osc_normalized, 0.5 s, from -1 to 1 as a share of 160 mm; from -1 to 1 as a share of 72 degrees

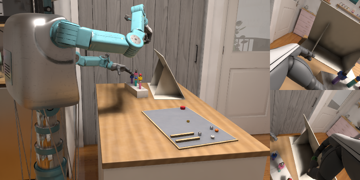R 599 -48 322, -3 16 -99, 99 14 0, 3, tips 18 33 106, 18 59 108, 6 44 65. L 635 193 95, -8 -92 -37, -99 4 12, 96, tips 15 12 123, 21 -106 124, 4 -106 125. Base. Camera -360 -1256 463, 57 77 -27, 81 -59 2

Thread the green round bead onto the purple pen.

[0.101, 0.589, -0.236, 0.001, -0.001, 0.040, 1.00, 0.000, 0.000, 0.000, 0.000, 0.000, 0.000, 0.000, 0.000, 0.000, 0.000, 0.000, 0.000, 0.000, 0.000, 0.000, -1.00, 0.000, 0.000, 0.000, 0.000, 0.000, 0.000, 0.000, 0.000, 0.000, 0.000, 0.000, 0.000]
